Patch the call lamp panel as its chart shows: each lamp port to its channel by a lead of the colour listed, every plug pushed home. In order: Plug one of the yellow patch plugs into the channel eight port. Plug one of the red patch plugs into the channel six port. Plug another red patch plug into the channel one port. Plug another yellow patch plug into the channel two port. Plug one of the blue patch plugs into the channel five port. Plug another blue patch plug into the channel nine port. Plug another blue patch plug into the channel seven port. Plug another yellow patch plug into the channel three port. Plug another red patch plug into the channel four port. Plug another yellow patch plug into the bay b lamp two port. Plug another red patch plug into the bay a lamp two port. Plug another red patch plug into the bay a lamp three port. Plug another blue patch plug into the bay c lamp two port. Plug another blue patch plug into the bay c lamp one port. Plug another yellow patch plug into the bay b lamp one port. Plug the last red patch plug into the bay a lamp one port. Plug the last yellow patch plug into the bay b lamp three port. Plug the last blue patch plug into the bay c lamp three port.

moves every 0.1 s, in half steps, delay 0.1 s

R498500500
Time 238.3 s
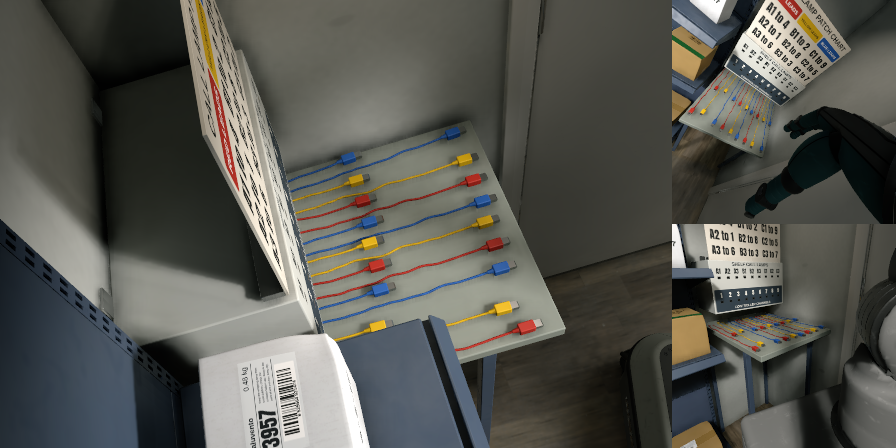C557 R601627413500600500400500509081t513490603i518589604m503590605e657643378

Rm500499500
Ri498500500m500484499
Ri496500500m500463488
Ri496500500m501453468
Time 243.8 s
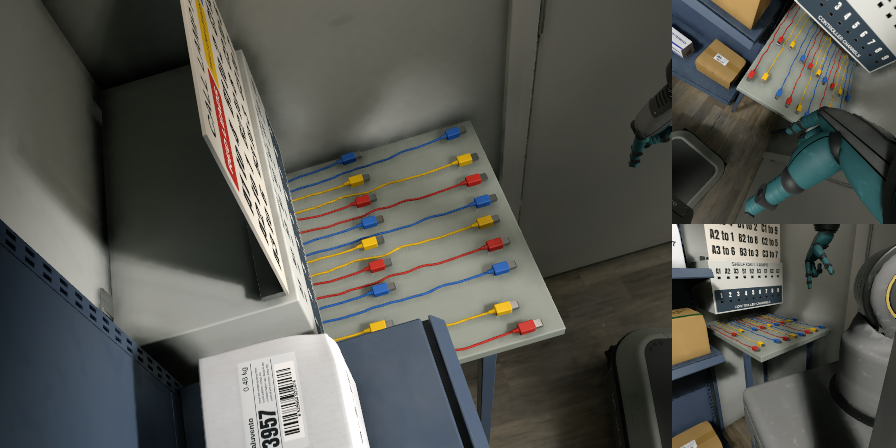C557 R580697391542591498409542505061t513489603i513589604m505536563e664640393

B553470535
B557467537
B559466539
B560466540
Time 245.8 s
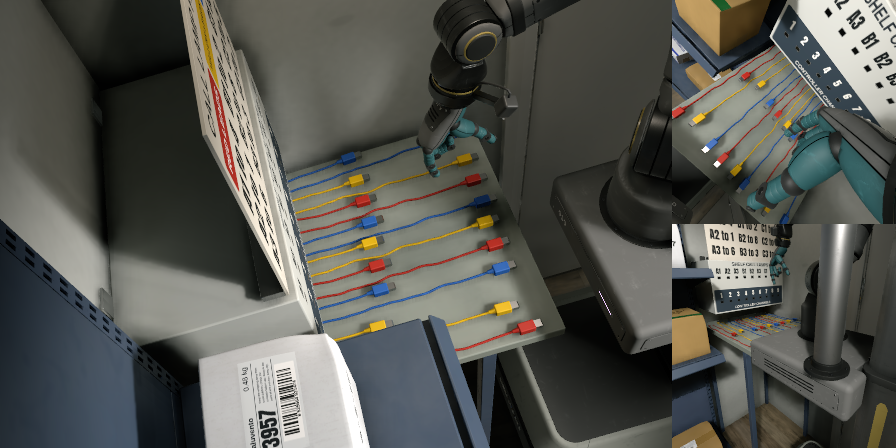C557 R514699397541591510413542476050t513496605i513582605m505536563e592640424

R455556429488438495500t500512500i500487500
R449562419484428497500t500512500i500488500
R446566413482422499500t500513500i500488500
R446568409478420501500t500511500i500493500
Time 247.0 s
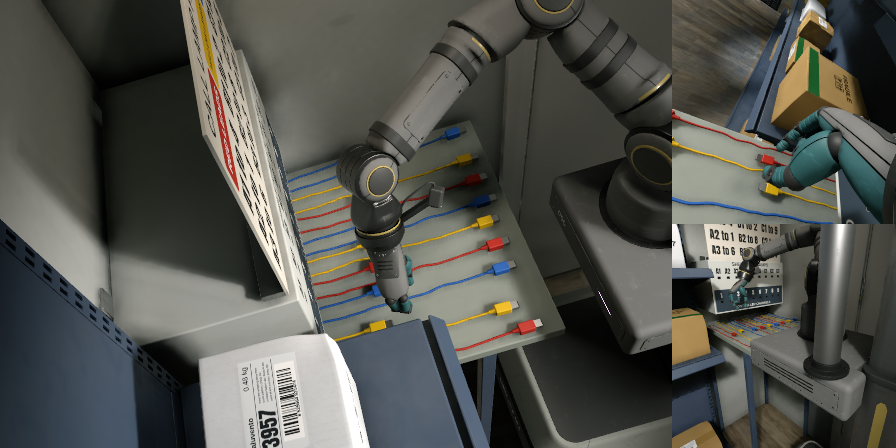C557 R490730360514598515493516402012t513522604i513556605m505537562e542659427

R467596460471448520500t500499501i499502501
R474594476477460516500
R483578487485476511500
R488558495e482552501
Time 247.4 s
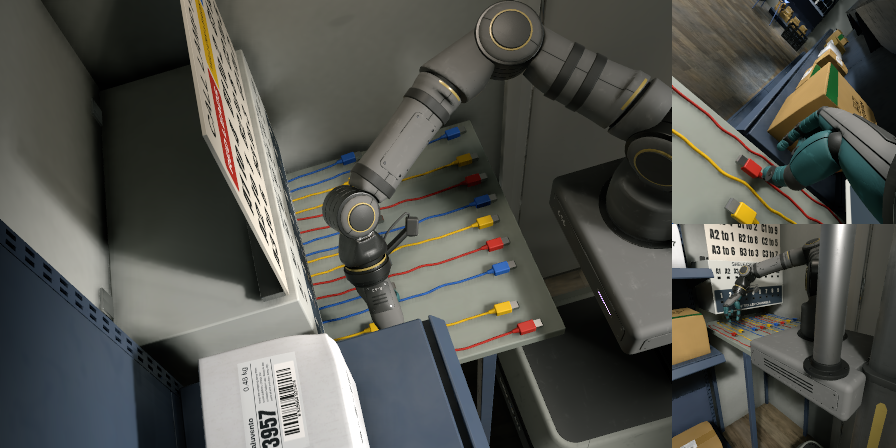C557 R484744353502600502520502402014t513521605i513558606m505536563e532676427

R494532496e490530501
hold
R500504500500498500500
hold
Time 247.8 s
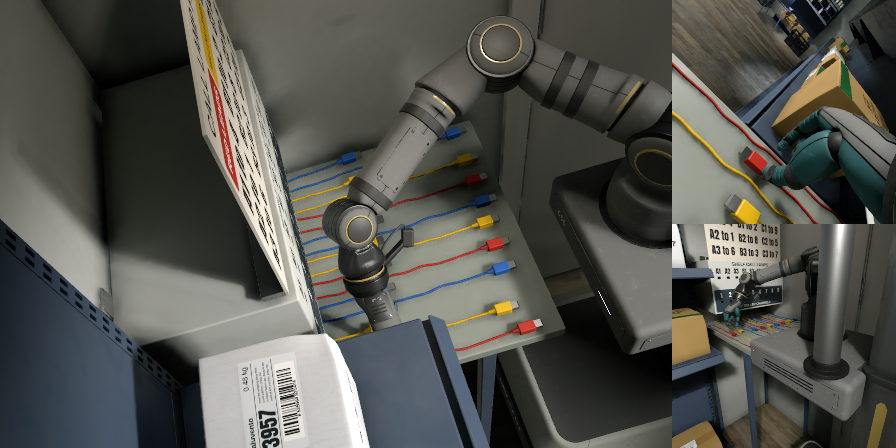C557 R483750352500600500523500403014t513521605i512558606m505536563e530682427

hold
hold
R498510498
R498520496
R498534496
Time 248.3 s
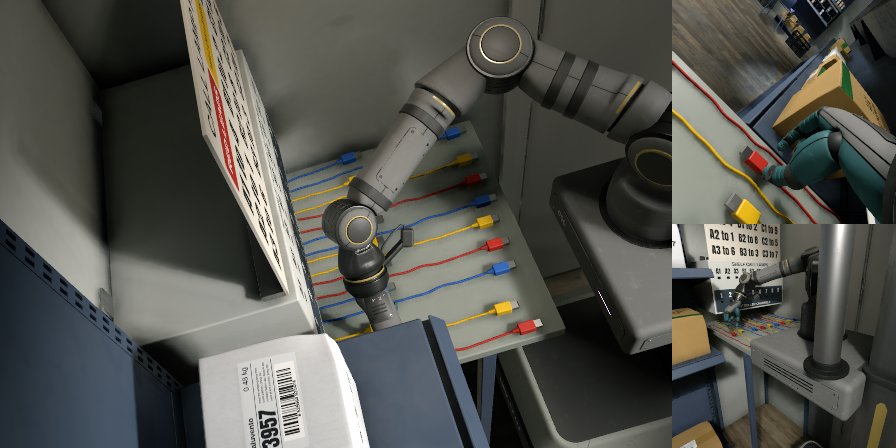C557 R483750352500600500524500403014t513521605i512558606m505536563e530682427

R500544496t500505500i500496500
R500542498t500507500i500493500
R500534498t500507500
R500522500t500506500i501493500
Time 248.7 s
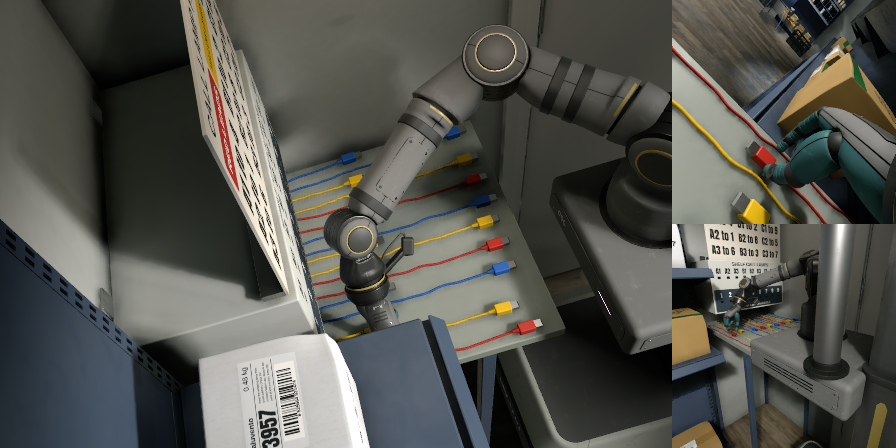C557 R483756352500600500524500403009t513524605i512555606m505536563e529685426

Rt500501500i501495500
Rt500506498i501493498m500500499
Rt501512496i502489496m500500497
Rt501516494i502486494
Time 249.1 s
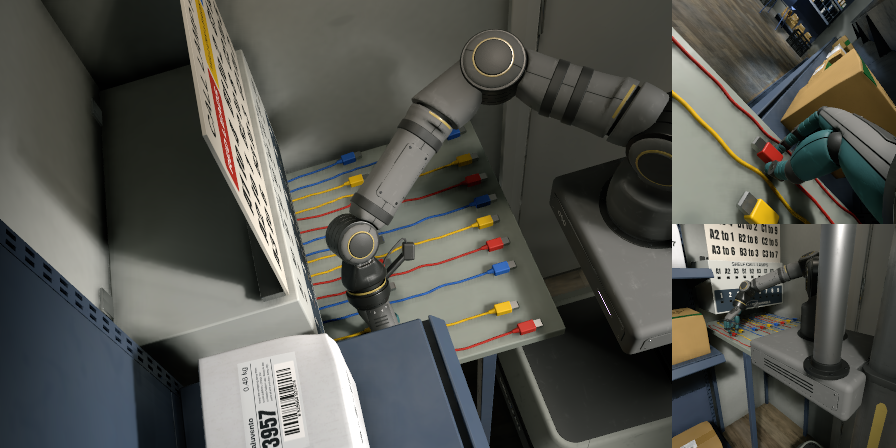C557 R483759351500600500524500403004t513527605i513551606m505536562e528686426

Rm500500497
Rm500500497
Rt502514495
Rm500500497
R508496503
R518490505
R543486511m500500498
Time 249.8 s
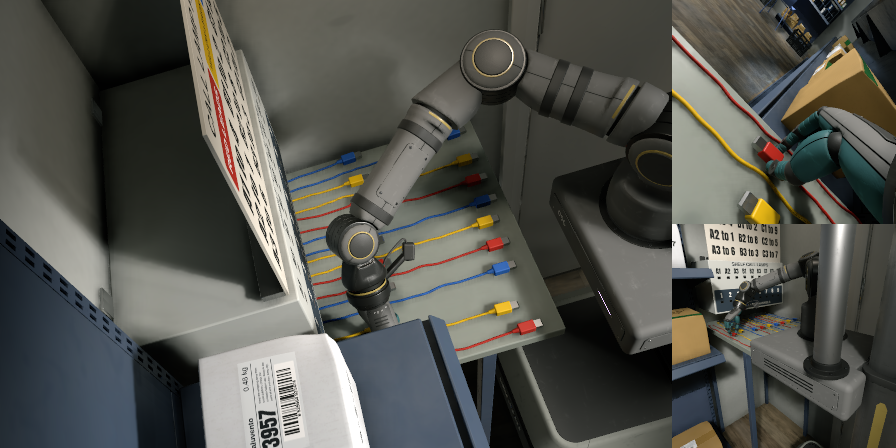C557 R483759352500600500524500403003t513528604i513551605m505537557e528686426

R567484518
R594490524
R610494529m500500498
R612500529
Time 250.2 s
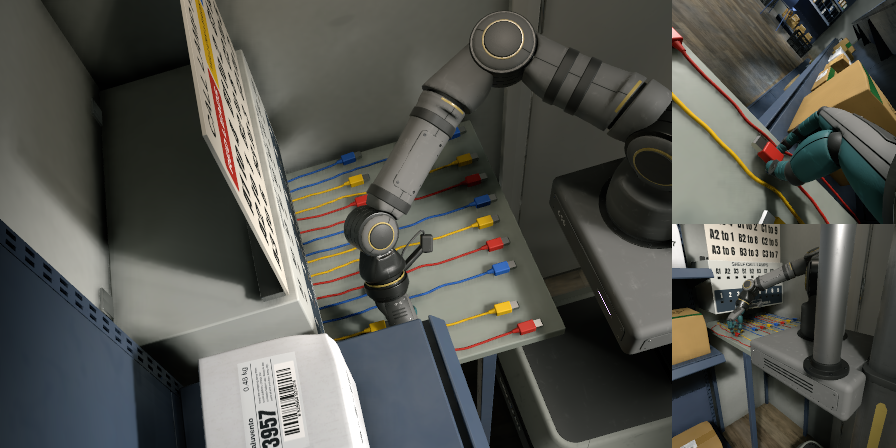C557 R492757354500600500524500403003t513528604i513551605m505537555e533682431

R606506527t501511497i502490497e555472547
R584510523t500504499i500496499m500500501
R561512516t500499500i500501500
R537510510t500499500i500501500
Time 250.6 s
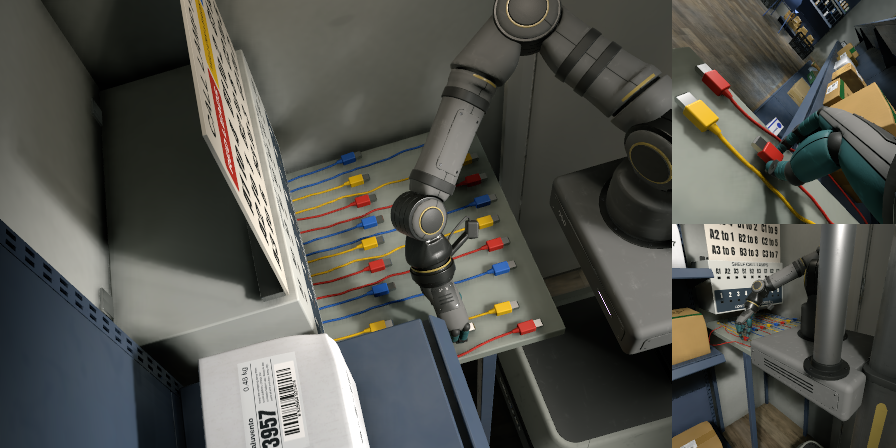C557 R508757358500600500524500403004t513527605i513551606m505537554e541676439

R518508505t500498500i500501500
R508504501t500498500i500502500
Rt501494500i500505500m500500501
Rt501495500m500501503
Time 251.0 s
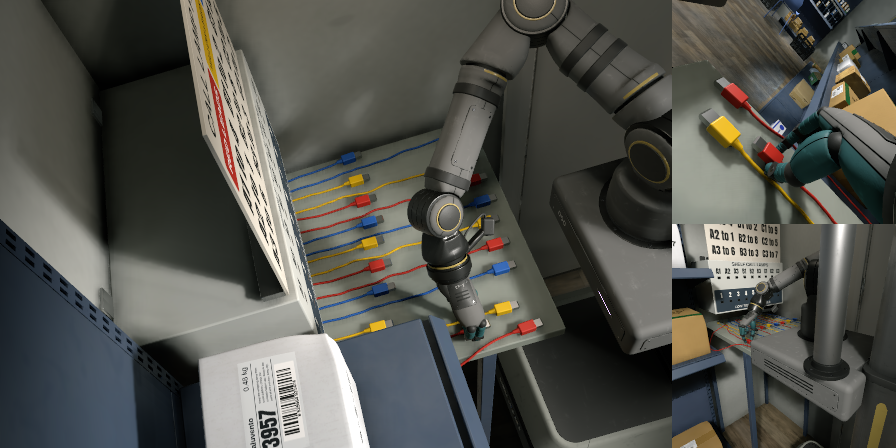C557 R513759359500600500524500403007t512525605i513554606m505537555e544676440

Rt500497500m500500504
hold
Rm500501503
Rm500500502
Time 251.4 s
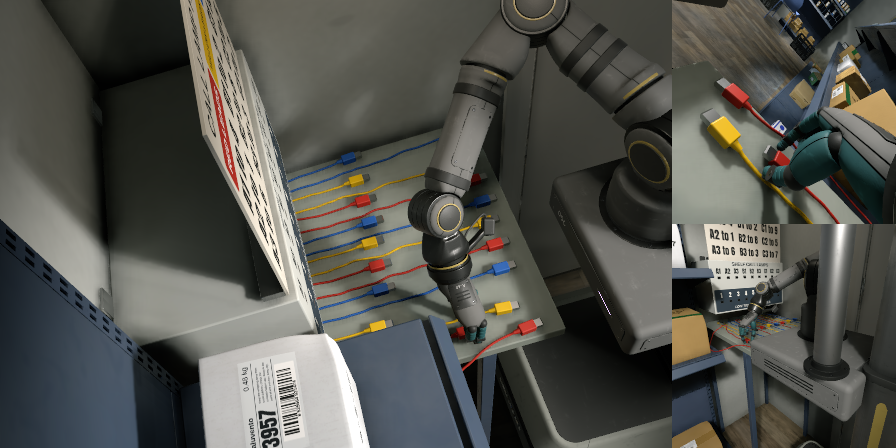C557 R513759359500600500524500403014t513521605i513558606m506537559e544676440

hold
Rm500500502
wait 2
R500494500m500499501
R498486500
R488474501
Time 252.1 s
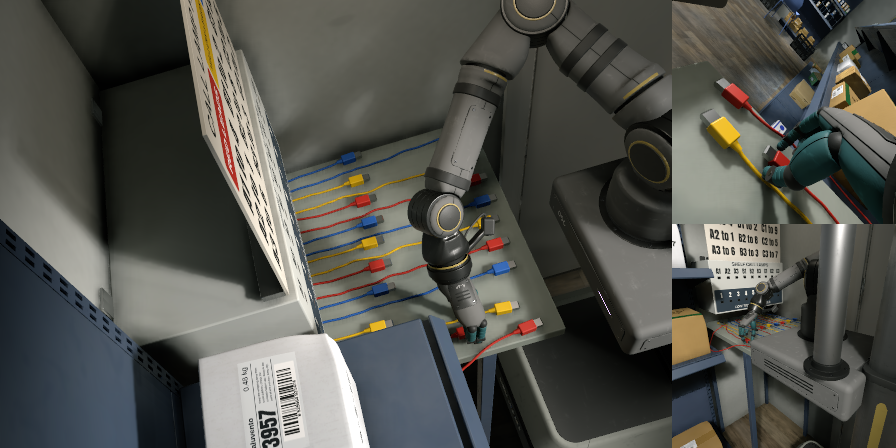C557 R513759359500600500524500403014t513521605i513558606m506537562e544676440

R474464504
R450458505
R428456507500502500500
R408460508
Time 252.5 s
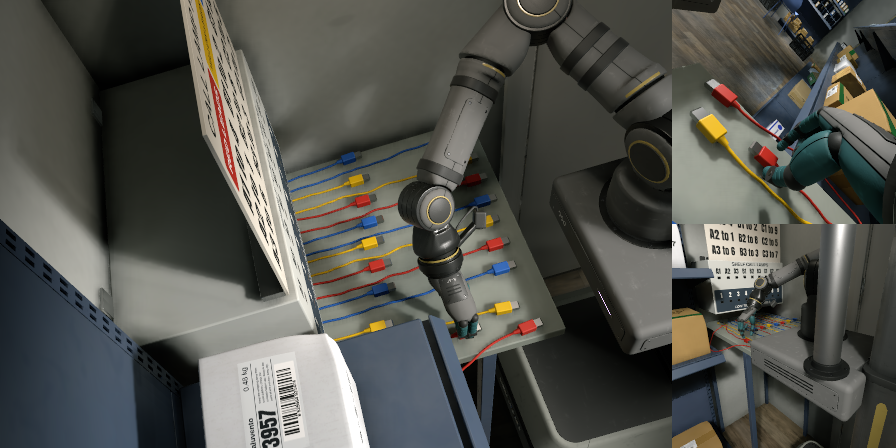C557 R509753360500600500524500403014t513521605i513558606m506536562e544675440

R394468511500504500500
R385480512
R383492512500504500500
R390502511500504500500
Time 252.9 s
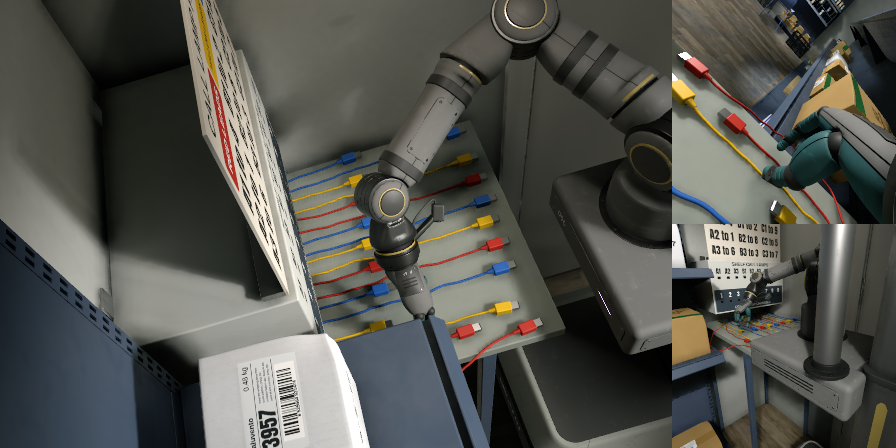C557 R492748361501600500522500403014t513521605i513558606m506536562e539677437

R404508510500504502500
R428510507
R450508505
R470504504
